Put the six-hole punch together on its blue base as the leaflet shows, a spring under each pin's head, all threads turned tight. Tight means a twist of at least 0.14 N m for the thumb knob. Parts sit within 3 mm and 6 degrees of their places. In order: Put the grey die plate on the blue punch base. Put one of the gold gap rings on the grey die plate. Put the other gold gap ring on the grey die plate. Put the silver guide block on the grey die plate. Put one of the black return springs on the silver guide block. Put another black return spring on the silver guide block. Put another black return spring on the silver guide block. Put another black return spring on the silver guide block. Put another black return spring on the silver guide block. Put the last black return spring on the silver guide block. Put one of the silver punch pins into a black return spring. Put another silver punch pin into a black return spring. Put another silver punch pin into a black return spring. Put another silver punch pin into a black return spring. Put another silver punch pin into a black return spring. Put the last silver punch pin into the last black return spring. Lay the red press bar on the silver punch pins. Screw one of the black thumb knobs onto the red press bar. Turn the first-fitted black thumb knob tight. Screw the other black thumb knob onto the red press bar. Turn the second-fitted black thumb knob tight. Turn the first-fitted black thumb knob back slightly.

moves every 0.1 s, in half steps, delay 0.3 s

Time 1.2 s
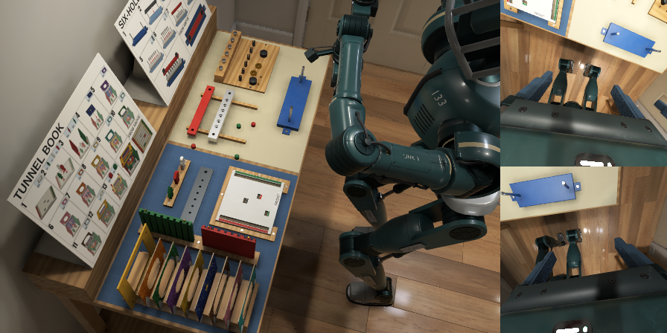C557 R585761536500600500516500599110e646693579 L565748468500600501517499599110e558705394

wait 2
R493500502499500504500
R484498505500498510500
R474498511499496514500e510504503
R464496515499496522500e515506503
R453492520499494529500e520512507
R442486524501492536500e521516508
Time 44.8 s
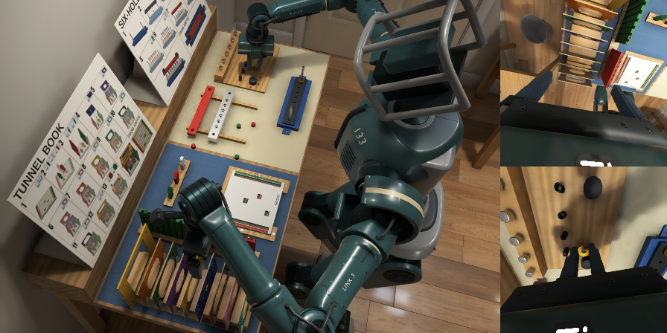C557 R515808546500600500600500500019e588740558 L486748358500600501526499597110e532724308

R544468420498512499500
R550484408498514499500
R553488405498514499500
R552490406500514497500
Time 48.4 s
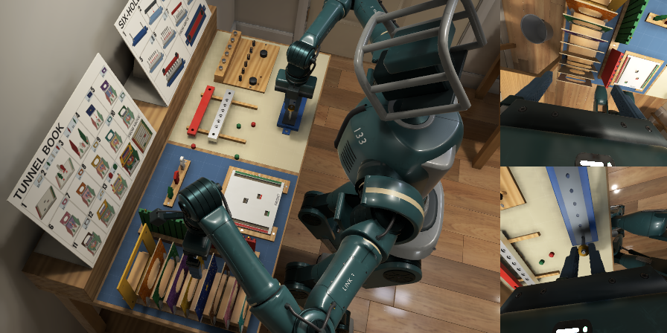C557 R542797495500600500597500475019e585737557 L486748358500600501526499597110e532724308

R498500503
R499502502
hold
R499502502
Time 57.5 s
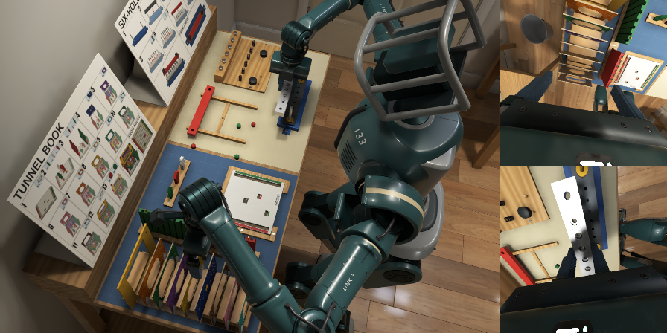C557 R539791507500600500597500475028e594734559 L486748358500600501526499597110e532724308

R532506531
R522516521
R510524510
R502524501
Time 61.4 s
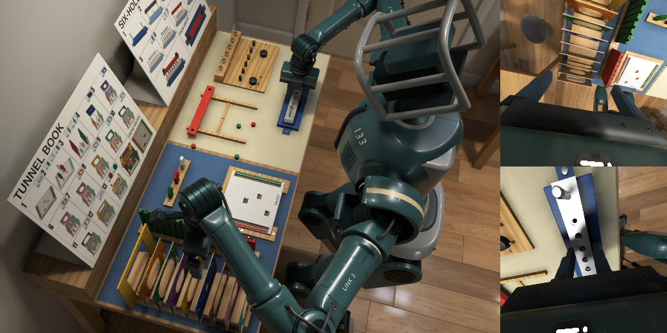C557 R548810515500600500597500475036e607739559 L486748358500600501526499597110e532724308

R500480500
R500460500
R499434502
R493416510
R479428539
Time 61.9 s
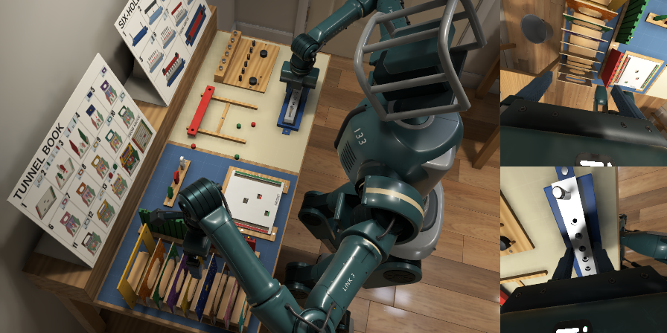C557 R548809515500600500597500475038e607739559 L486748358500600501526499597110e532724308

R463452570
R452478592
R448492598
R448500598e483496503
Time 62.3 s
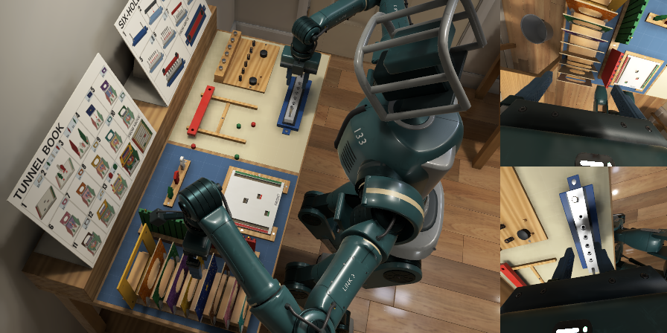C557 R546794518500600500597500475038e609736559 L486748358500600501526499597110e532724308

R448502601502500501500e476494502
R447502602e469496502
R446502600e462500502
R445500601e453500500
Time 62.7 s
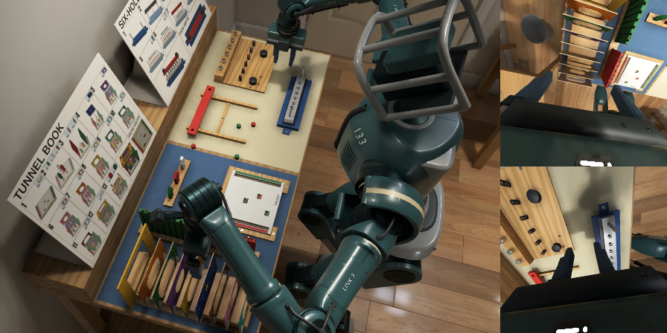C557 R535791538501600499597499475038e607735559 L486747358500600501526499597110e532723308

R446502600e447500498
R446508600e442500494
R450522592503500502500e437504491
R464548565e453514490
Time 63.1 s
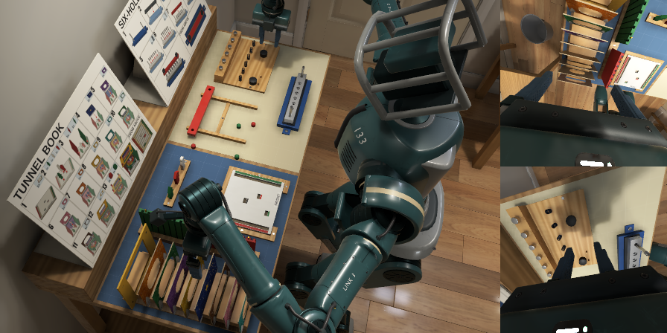C557 R524791559501600499597499475038e599735559 L486748358500600501526499597110e532723308

R483572533e472520494
R493568512
R499548504
R500524500
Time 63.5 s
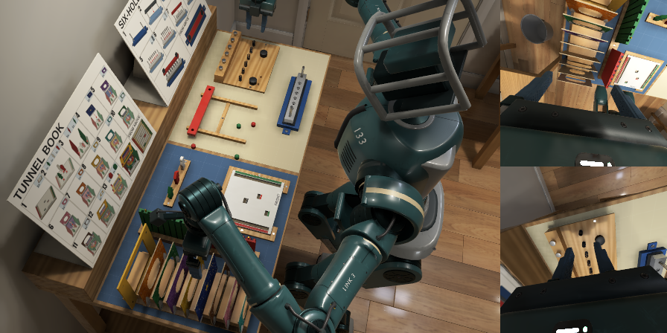C557 R515796577500600499597500475038e587736558 L486748358500600501526499597110e532724308

hold
hold
hold
hold
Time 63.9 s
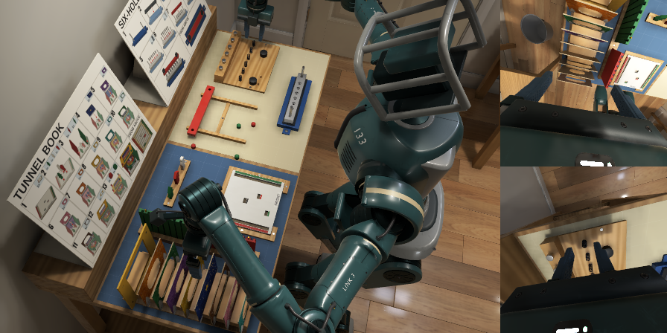C557 R514806578500600500597500475038e586739557 L486748358500600501526499597110e532724308

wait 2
R503512500500500500484
R503526500
R503532500
R500526500
R500516500
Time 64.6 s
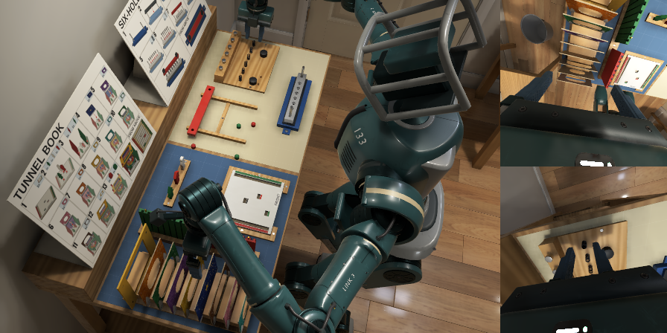C557 R515808578500600500597500475030e586739557 L486748358500600501526499597110e532724308

hold
hold
hold
R500500500500500500478
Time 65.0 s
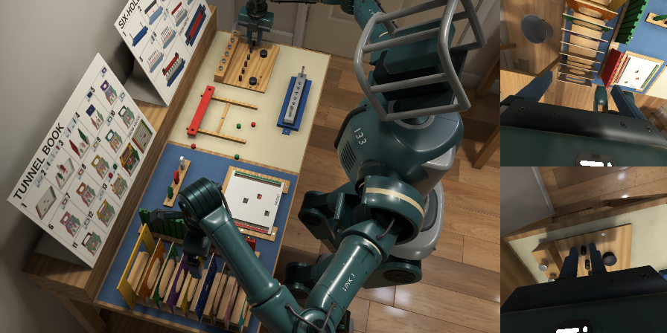C557 R515812578500600500597500475022e585741557 L486748358500600501526499597110e532724308

hold
hold
hold
hold
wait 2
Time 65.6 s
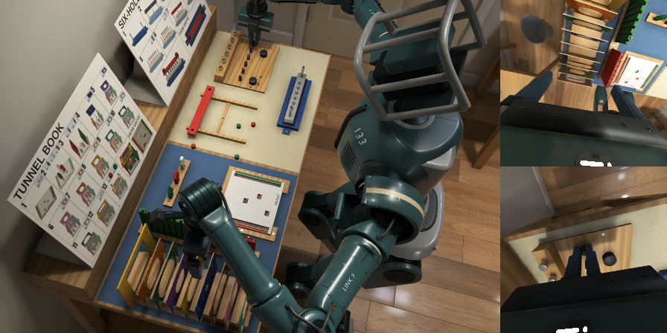C557 R515812578500600500597500475009e585741557 L486748358500600501526499597110e532724308

hold
R500482500
R500464500
R500438500
R502422497
R509410487
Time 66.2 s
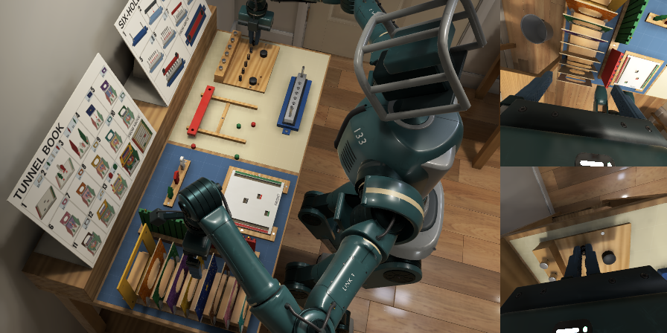C557 R515810578500600500597500475009e585741557 L486748358500600501526499597110e532724308

R522416474498500499500
R537444450
R552476429
R562496416
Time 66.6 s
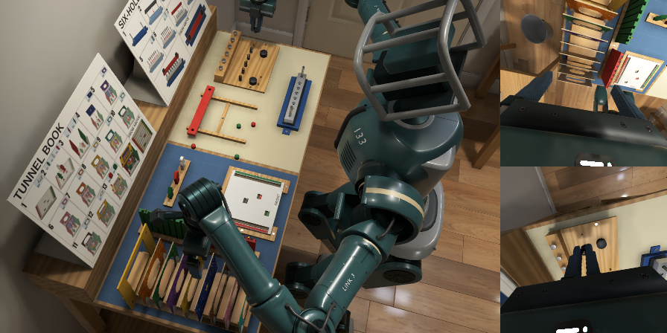C557 R516794577500600501597500475009e588736558 L486748358500600501526499597110e532724308

R563500415
R563502415
R563502415
R563502415
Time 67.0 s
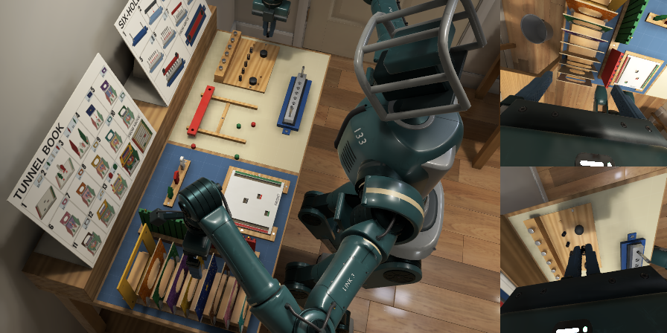C557 R527788562500600501597501475009e601735559 L486748358500600501526499597110e532724308

R563504415
R561506414
R558514418
R544536440
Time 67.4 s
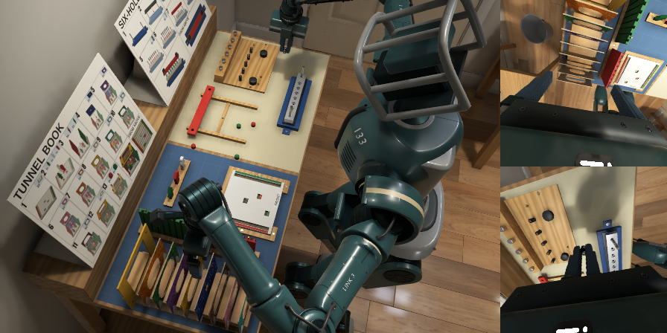C557 R540788544499600501597501475009e613735559 L486748358500600501526499597110e532724308

R526558465
R512556484
R502538494
R501518498
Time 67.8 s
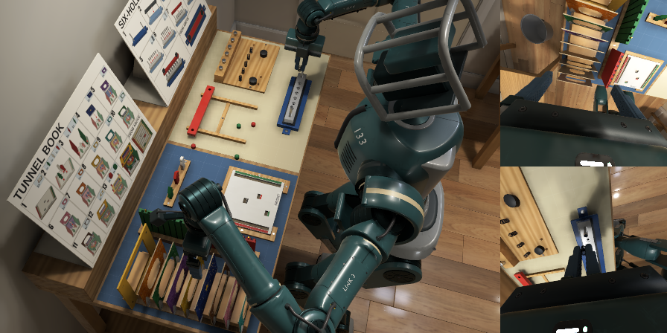C557 R550793530499600500597501475009e620735558 L486748358500600501526499597110e532724308

R499506502
hold
R500500500
hold
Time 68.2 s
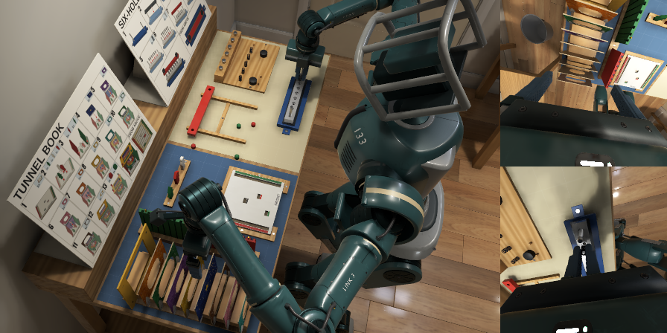C557 R551800529499600500597501475009e620736558 L486748358500600501526499597110e532724308

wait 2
R501506498
R501512498
R501516498
R501514498
R500514500
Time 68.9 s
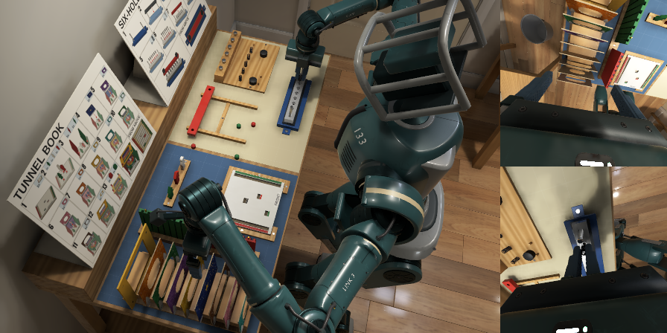C557 R551801529499600500597501475009e620736558 L486748358500600501526499597110e532724308

R500512500
R500508500501500498500
hold
hold
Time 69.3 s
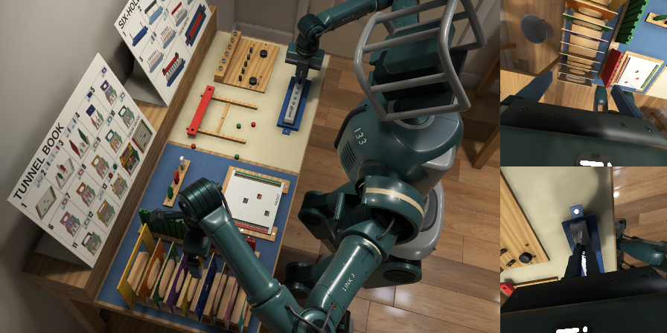C557 R551804528499600500597501475009e620736558 L486748358500600501526499597110e532724308

R500502500500500500513
hold
hold
hold
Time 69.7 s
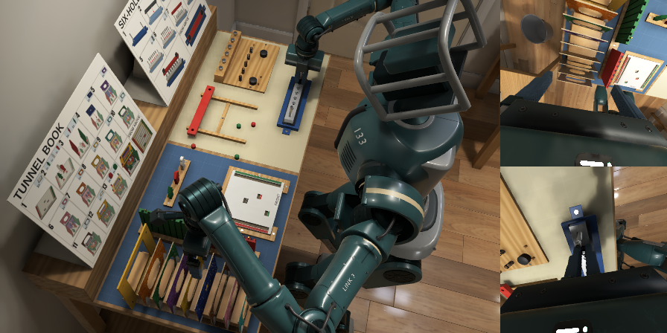C557 R551805528500600500597500475009e619736558 L486748358500600501526499597110e532724308

R500496500
R500482500
R499462502
R490442510
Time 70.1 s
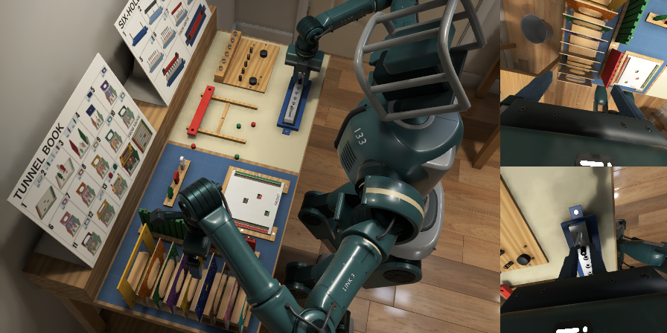C557 R551805528500600500597500475022e619736558 L486748358500600501526499597110e532724308

R477432525
R454452548
R435478569
R425496579499500502500e446494505 Le499500502
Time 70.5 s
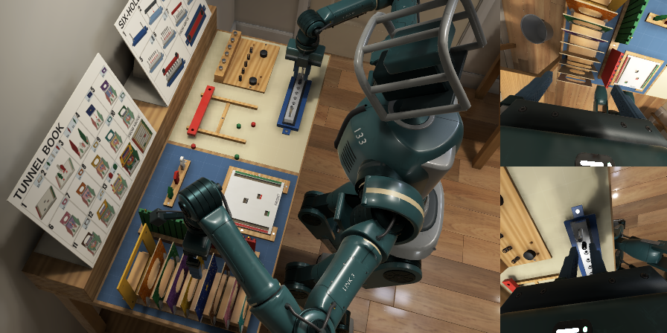C557 R551798529500600500597500475022e620736558 L486748358500600501526499597110e532724308

R423500580
R423500580
R425502581
R425502581
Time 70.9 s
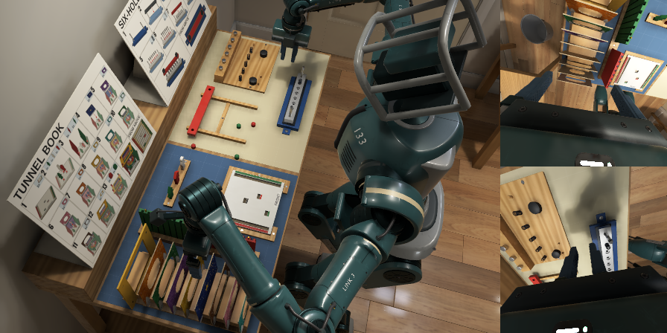C557 R539791542500600500597500475022e612735559 L486748358500600501526499597110e532724308

R426508580
R436532567
R449560552
R473582530e466514492
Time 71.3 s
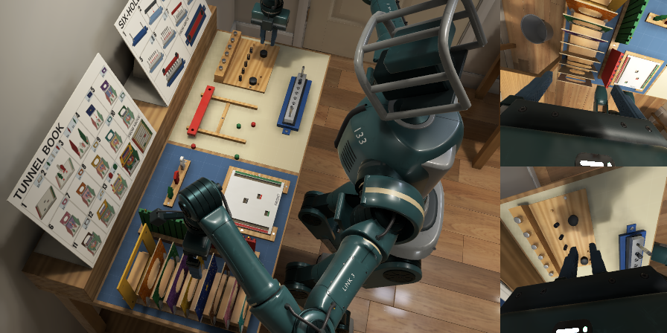C557 R523791559500600499597500475022e598735559 L486748358500600501526499597110e532724308

R491588513e479518495
R499570504
R502548501
R502524501
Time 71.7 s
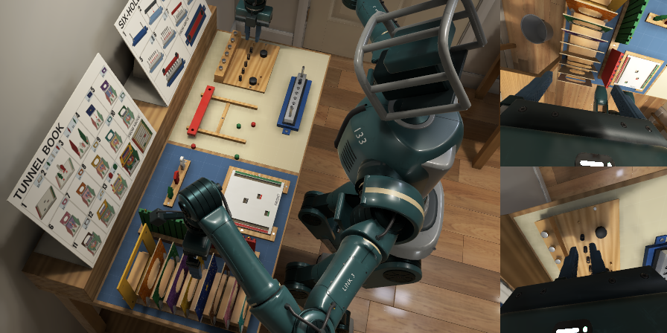C557 R512804570500600499597499475022e585739557 L486748358500600501526499597110e532724308

hold
hold
hold
hold
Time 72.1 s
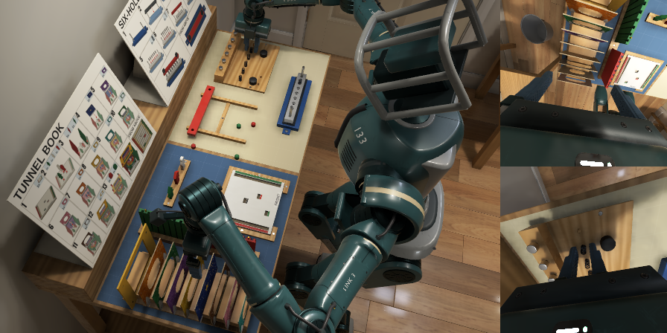C557 R512812570500600500597500475022e585741557 L486748358500600501526499597110e532724308

hold
R500500500500500500478
hold
hold
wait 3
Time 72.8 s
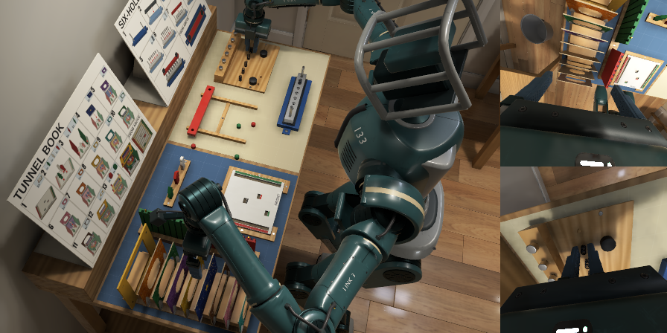C557 R512812570500600500597500475011e585741557 L486748358500600501526499597110e532724308

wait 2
R500484500
R500466500
R500440500
R502422497
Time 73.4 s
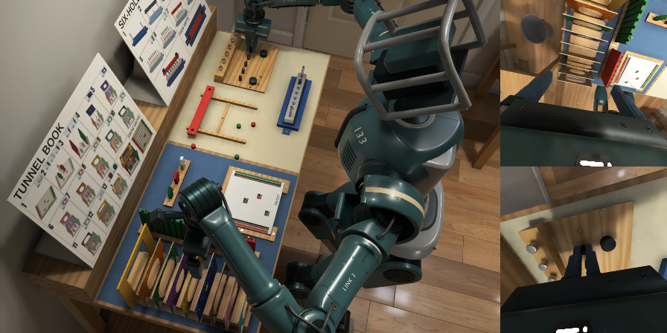C557 R512812570500600500597500475009e585741557 L486748358500600501526499597110e532724308

R508410489
R521416475
R538444451
R555474432
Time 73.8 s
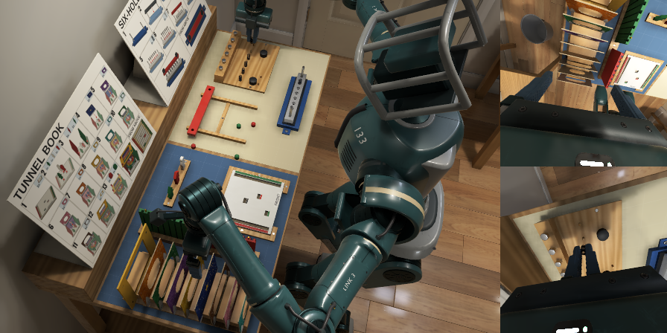C557 R513799570500600500597500475009e587737557 L486748358500600501526499597110e532724308

R564494420
R565500419
R566502417
R565502419
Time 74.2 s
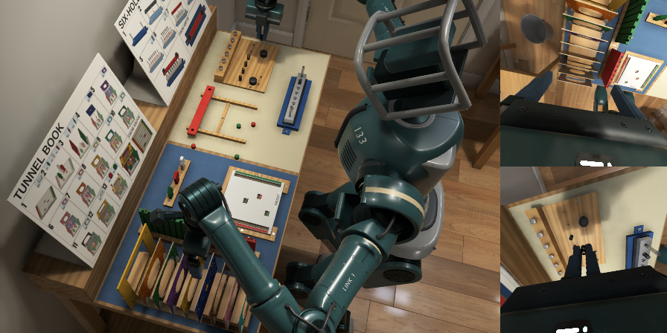C557 R521788559499600501597501475009e596734559 L486748358500600501526499597110e532724308

R566502417
R566504417498500496500
R565508419
R560516422
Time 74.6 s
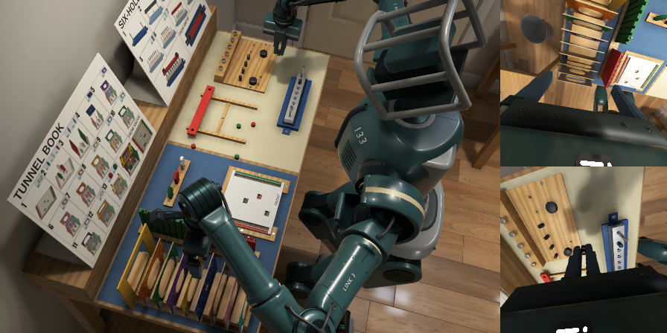C557 R535788542499600501597501475009e608734559 L486748358500600501526499597110e532724308

R544536443
R527556467
R511554486
R504538495
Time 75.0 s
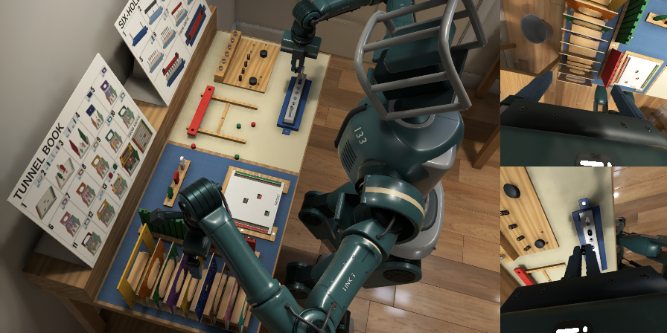C557 R548791525500600501597500475009e615735559 L486748358500600501526499597110e532724308

R500520500
hold
hold
hold
